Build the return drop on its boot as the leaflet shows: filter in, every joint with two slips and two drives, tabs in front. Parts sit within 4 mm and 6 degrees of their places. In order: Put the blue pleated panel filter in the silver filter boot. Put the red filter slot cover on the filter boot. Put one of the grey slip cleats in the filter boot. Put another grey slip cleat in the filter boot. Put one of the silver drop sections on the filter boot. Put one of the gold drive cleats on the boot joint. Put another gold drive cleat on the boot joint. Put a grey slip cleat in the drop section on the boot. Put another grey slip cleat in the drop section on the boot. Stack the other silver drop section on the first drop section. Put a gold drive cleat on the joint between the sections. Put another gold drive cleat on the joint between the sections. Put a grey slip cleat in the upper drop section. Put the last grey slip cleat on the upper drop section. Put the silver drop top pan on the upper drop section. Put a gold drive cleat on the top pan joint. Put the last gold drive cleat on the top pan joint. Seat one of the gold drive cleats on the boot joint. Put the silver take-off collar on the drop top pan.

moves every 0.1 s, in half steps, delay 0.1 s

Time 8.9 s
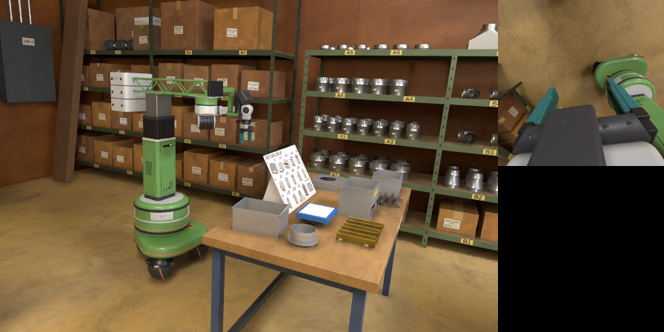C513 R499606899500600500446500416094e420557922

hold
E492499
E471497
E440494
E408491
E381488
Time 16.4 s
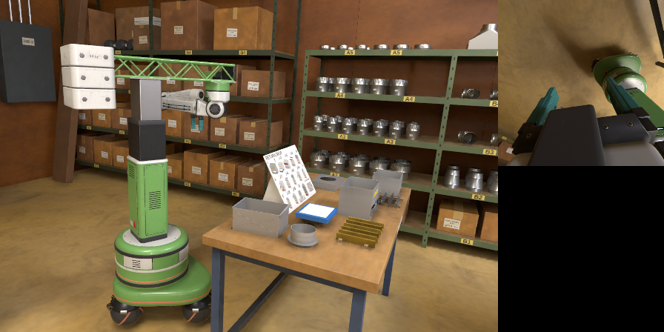C513 R415582863500600500559500419094e365533798

B483491511
B480489512
B477488514
B474487516
B472485517
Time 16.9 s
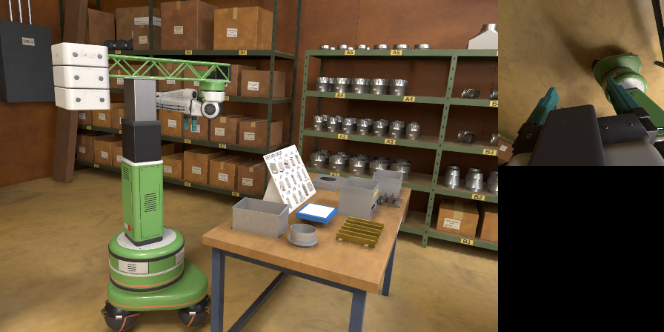C513 R402582853500600500563500422094e354533784

B469483519
B467482520
B465481522
B462479523
B459478524
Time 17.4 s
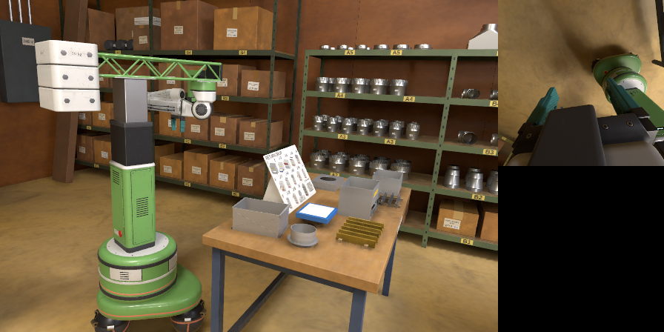C513 R384582835500600500568500427094e341533761

B457477526
B456476528
B454475529
B452473530
B450472531
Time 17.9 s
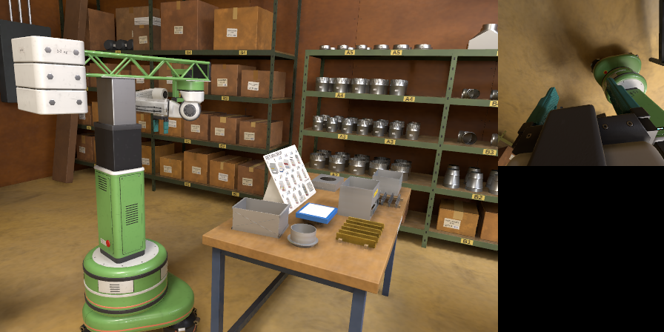C513 R362582808500600500576500435094e327533729

B448471532
B446471533
B445470534
B444468535
B443468535
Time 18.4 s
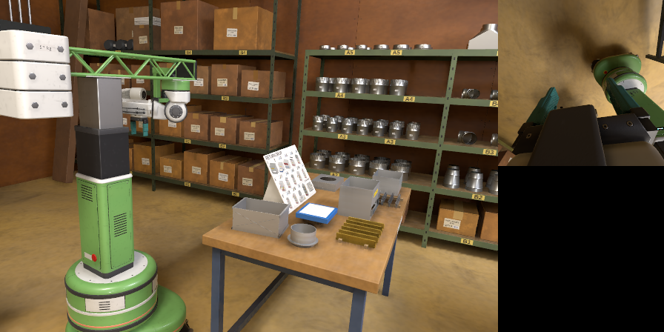C513 R338582772500600500584500445094e314533690

B441467536
B440467537
B440466538
B439465538
B438465538
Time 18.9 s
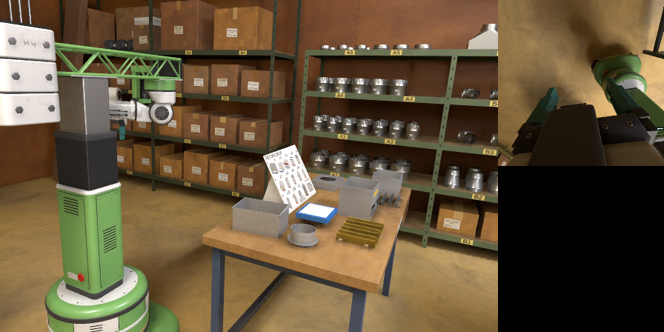C513 R318582730500600500591500458094e305533644

B437465539
R500500500 B437465539
B437465539
B436464539
B436464539
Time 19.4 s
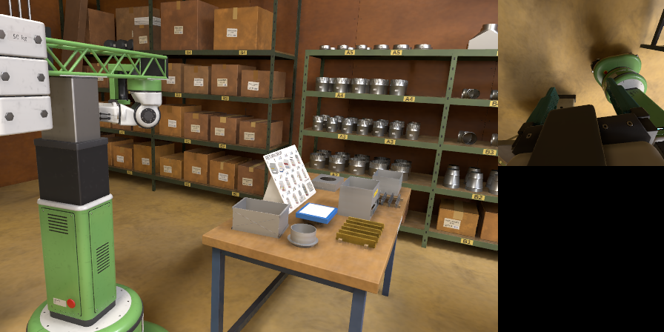C513 R304582682500600500596500472094e304533595

B437464540
B437465540
B437465539
B438465538
B438465538
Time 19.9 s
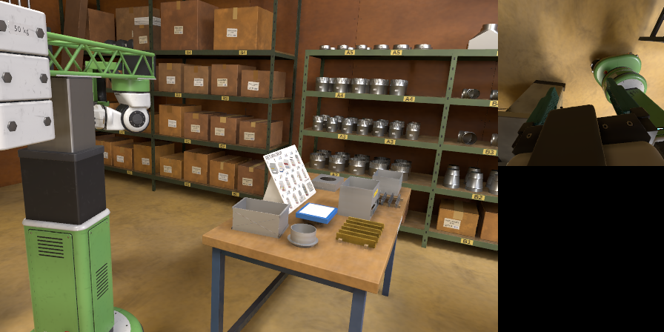C513 R296582632500600500599500487094e310533546

B439465538
B440466538
B441467537
B441468536
B442468535
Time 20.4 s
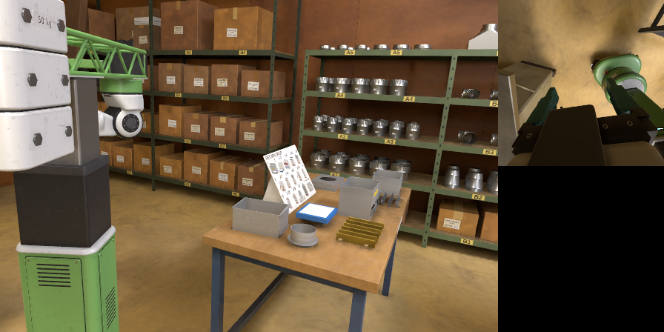C513 R297582584500600500600500501094e322533501

B444469534
B446470534
B448471533
B449471531
B450472530
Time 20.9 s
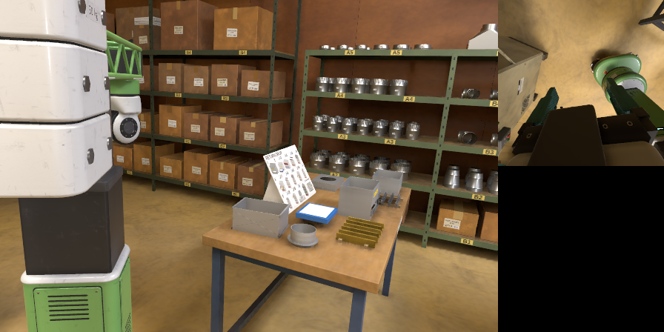C513 R303582541500600500599500514094e339533463

B452474530
B454475529
B456476527
B459477525
B461479524
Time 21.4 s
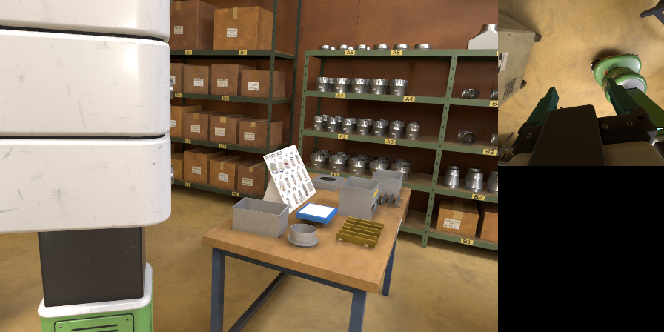C513 R312582509500600500597500524094e353533438

B463480523
B465481522
B467482520
B470484518
B473486517
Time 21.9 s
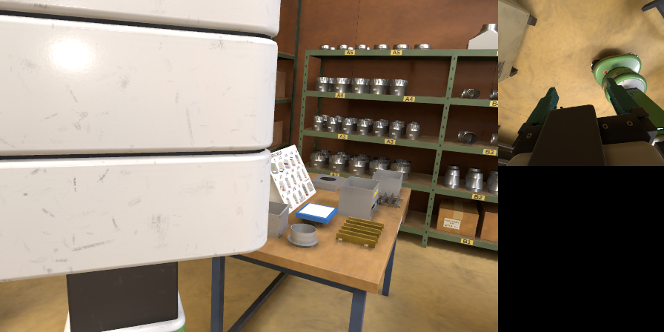C513 R322582482500600500595500532094e369533415

B475487515
B478488513
B481489512
B483491510
B486493508
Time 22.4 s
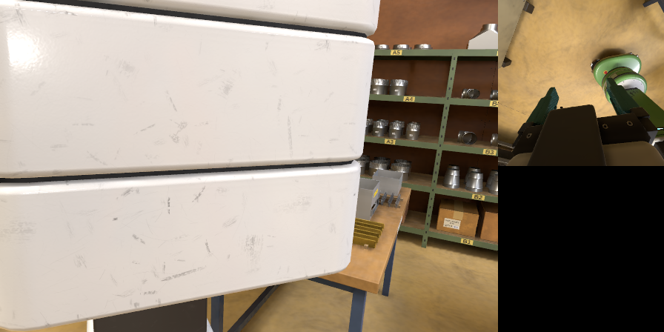C513 R330582464500600500592500538094e382533399

B489494507
B492496505
B495497503
hold
hold
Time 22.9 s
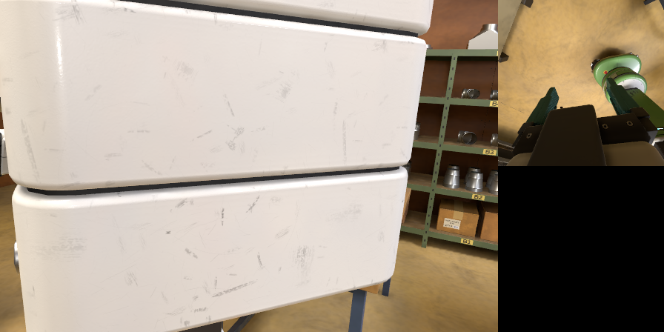C513 R333582458500600500592500540094e386533396

hold
hold
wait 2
R500492500e500492500
R500478500e500478500
R500462500e500464500
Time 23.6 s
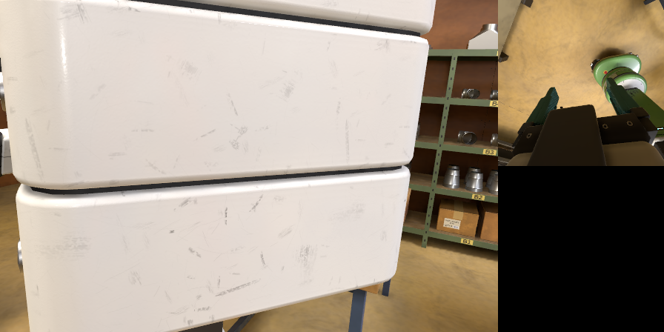C513 R333581458500600500592500540094e386531396

R500450500e500456500
R500450500e500456500
R500456500e500458500
R500462500e500462500
R500466500e500466500
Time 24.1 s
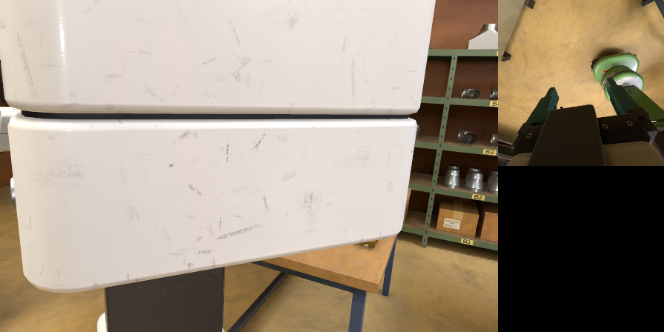C513 R333569458500600500592500540094e386519396

R500470500e499468499
R501470499e501466499
R503478500e501472499
hold
hold
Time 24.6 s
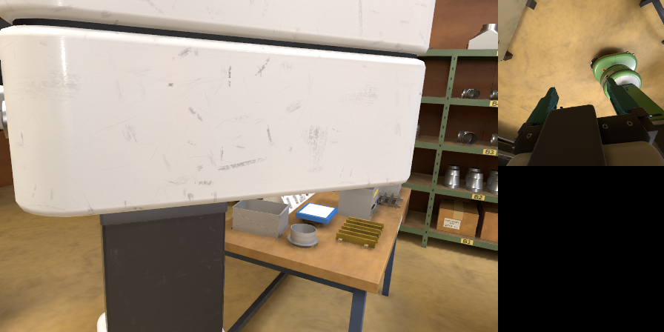C513 R333562458500600500592500540094e386513396

hold
hold
hold
hold
B499499501
B497496502
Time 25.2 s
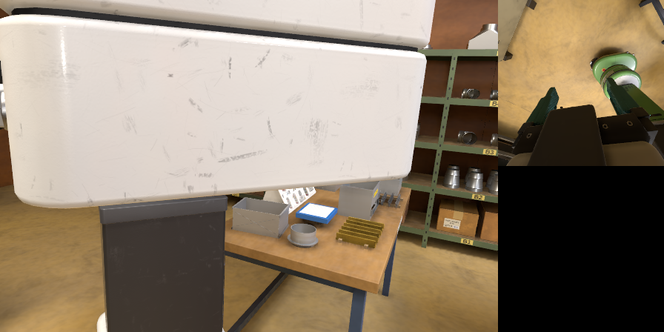C513 R333562458500600500592500540094e386512395

R500498500 B495493503
B493490504
B491487505
B489484507
B486481509
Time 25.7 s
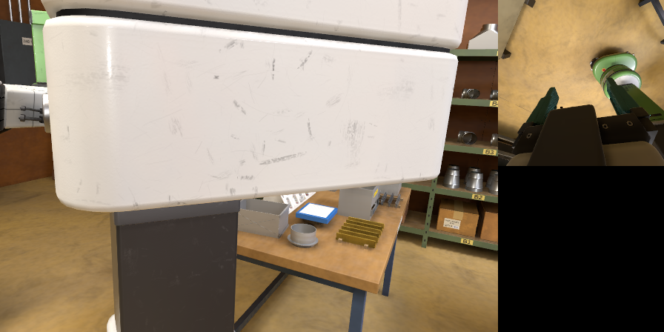C513 R338562456500600500591500541094e391512394

B484478510
B483475510
B481473511
B479470513
B478467514
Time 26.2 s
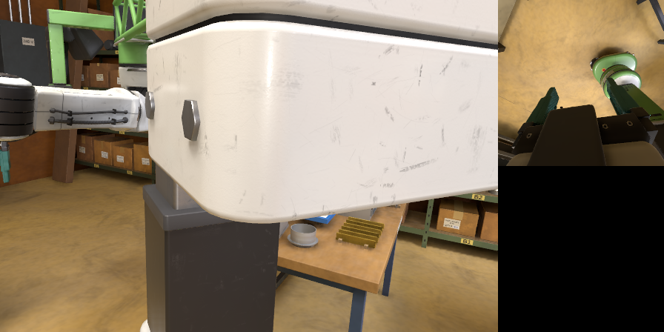C513 R353562447500600500589500545094e411512387

B476465515
B475463516
B473461517
B472460517
B471458518
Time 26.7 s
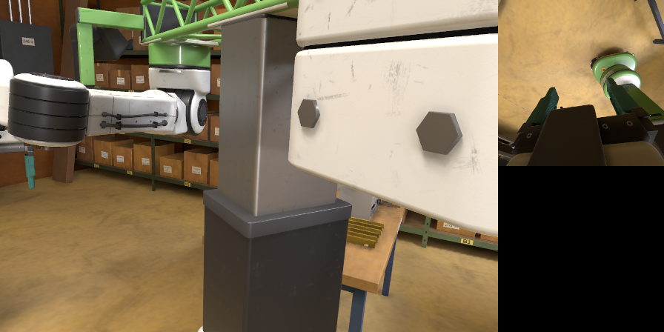C513 R372562437500600500587500550094e432512381

B470456519
B469455519
B468453520
B468452521
B467452521
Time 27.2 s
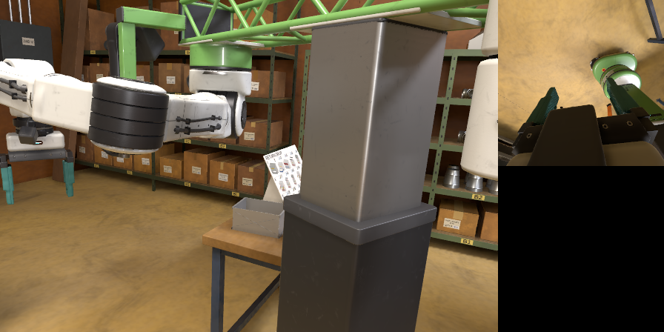C513 R403562425500600500582500557094e470512373

B466452521
B466451521
B466450521
B466450521
B467451521
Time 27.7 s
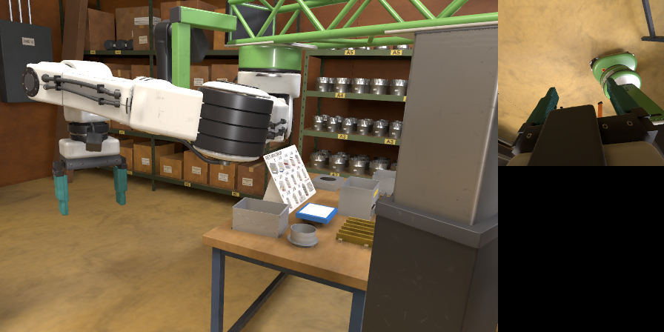C513 R434562415500600500577500563094e505512368

B467452521
B467452520
B467452520
B468453520
B470455519
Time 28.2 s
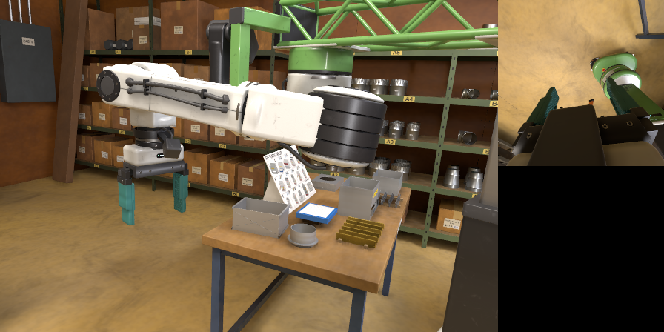C513 R465562407500600500572500569094e540512367

B470457519
B471458518
B472459517
B473461517
B475463516
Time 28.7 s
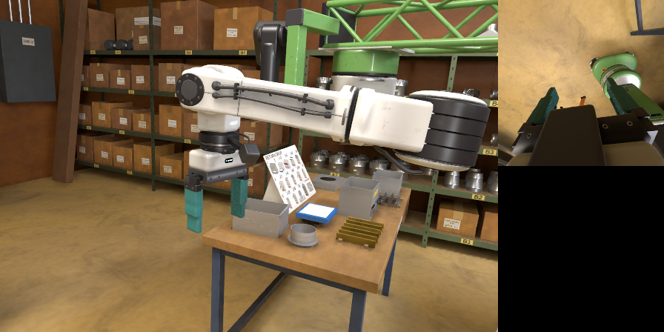C513 R491562403500600500567500574094e565512367

B476466515
B478468514
B480470513
B481473512
B483476510
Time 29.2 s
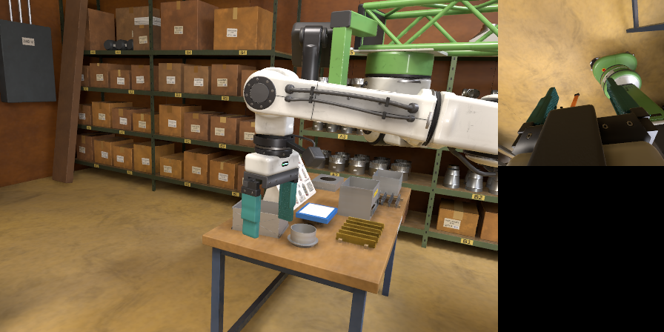C513 R515562401500600500563500578094e593512370

B485479509
B487481508
B489484507
B491487506
B493490504
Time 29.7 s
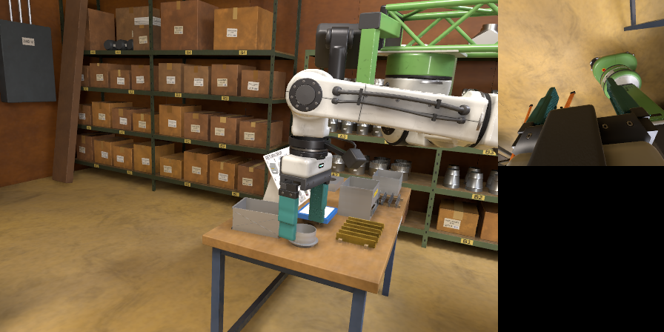C513 R528562400500600500560500580094e605512371

B495493503
B497496502
hold
B500498500
B500494501
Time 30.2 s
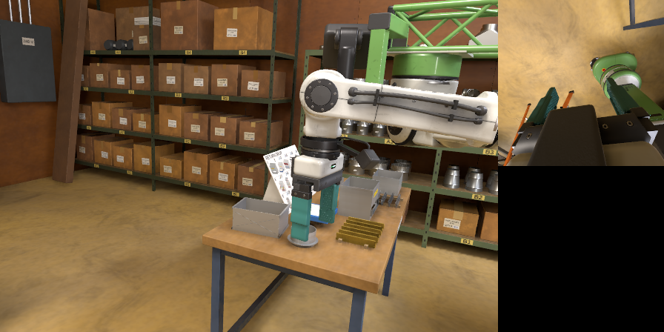C513 R531562400500600500560500580094e608512372

B499491502
B499488503
B499485504
B499482504
B499479505
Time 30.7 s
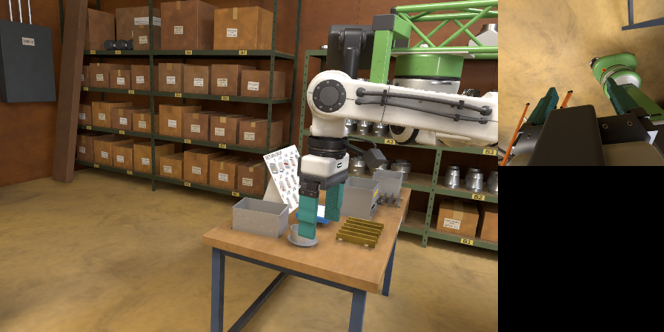C513 R536562404500600500559500581094e614512377

B499475506
B498472506
B498469507
B498466508
B497464508
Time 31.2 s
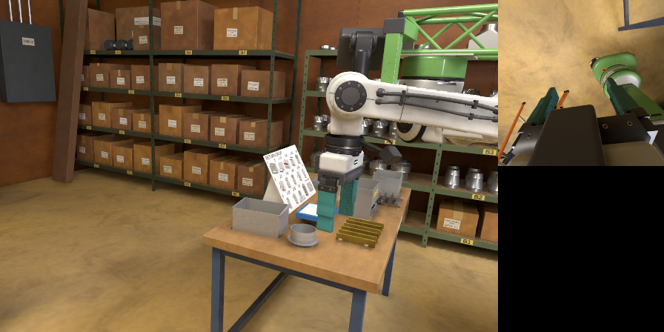C513 R546562412500600500557500582094e625512388

B497461509
B497458510
B497456510
B497454511
B497451511
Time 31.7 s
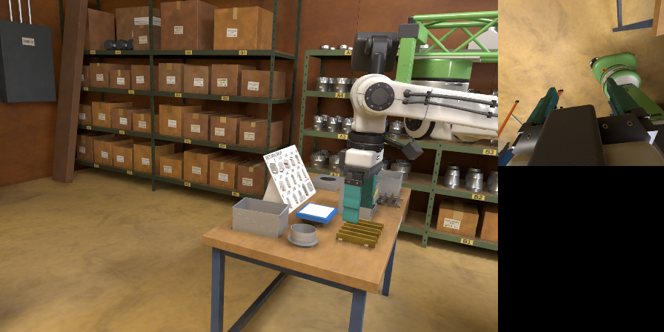C513 R561562425500600500554500584094e641512405

B497449512
B497447513
B497445513
B497443513
B496441513
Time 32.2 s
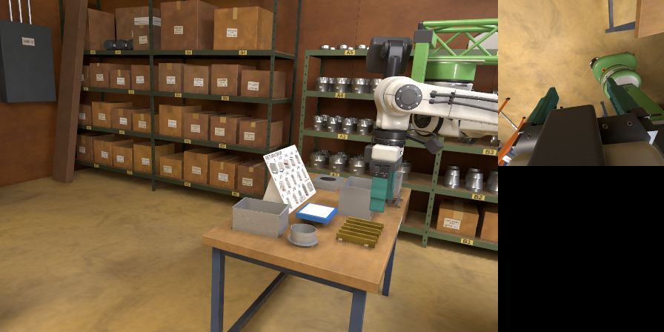C513 R579562443500600500550500587094e661512427

B496440514
B496439514
B496437514
B497436515
B496435515
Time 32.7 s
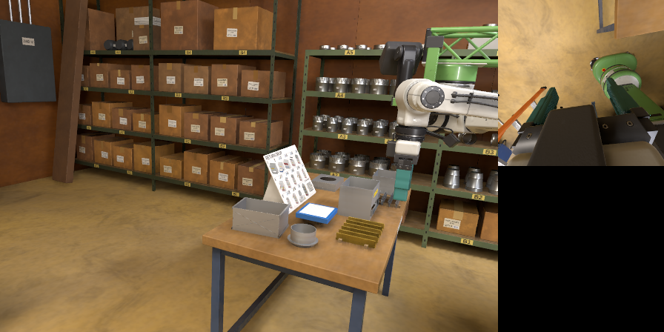C513 R599562465500600500545500589094e682512453

B496435515
B496434516
B496433516
B496433515
B496433515
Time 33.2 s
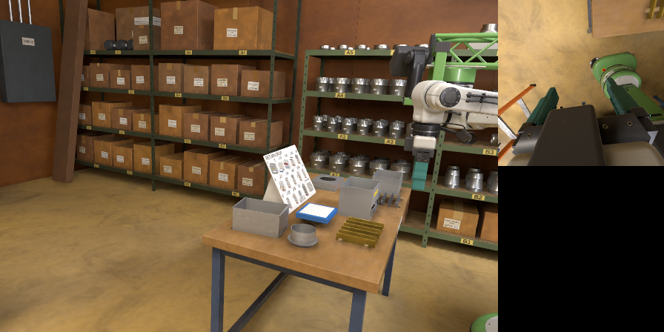C513 R620562490500600500539500592094e703512483

B496433516
B496433516
B496433515
B496434515
B496435515
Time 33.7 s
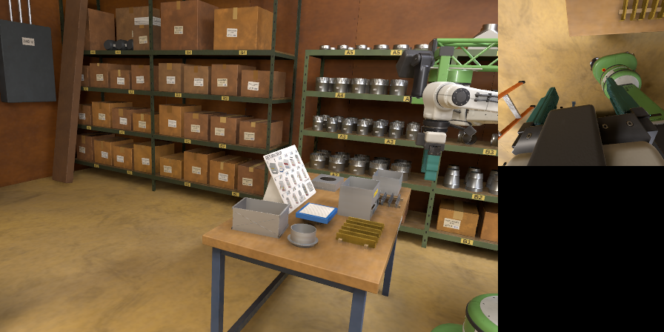C513 R639562516500600500534500594094e723512514

B496435515
B497436515
B497437515
B496439514
B496440514
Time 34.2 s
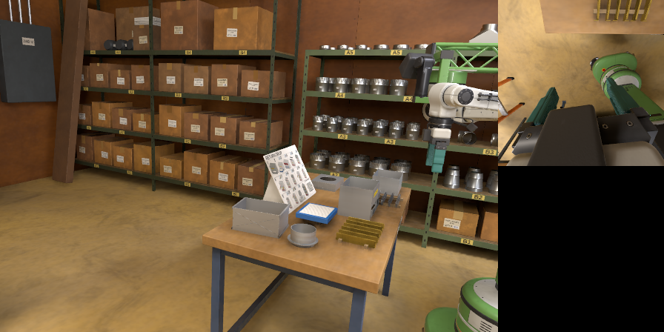C513 R656562542500600500528500596094e739512545

B496441514
B497443513
B497445513
B496447512
B497449511
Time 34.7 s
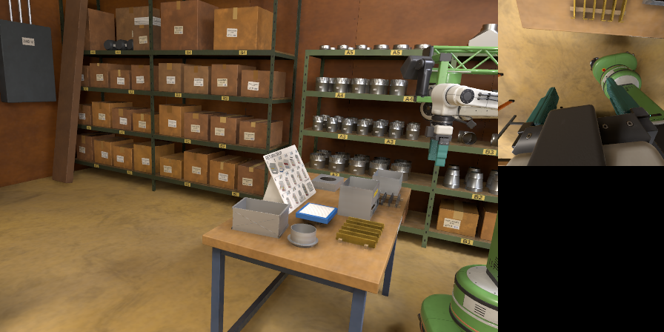C513 R669562566500600500523500597094e753512573

B497451512
B497453511
B497455510
B497458510
B498461509
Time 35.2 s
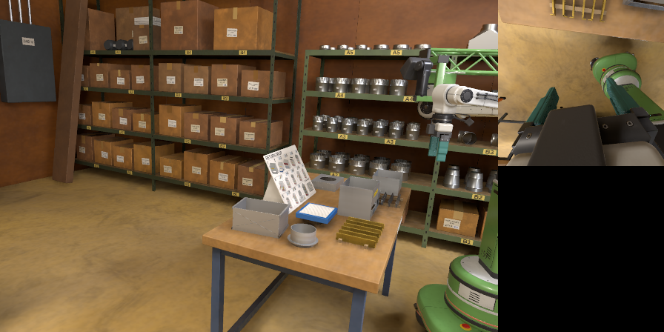C513 R680562586500600500519500598094e762512596

B498464508
B498466508
B498469508
B498472507
B498475505
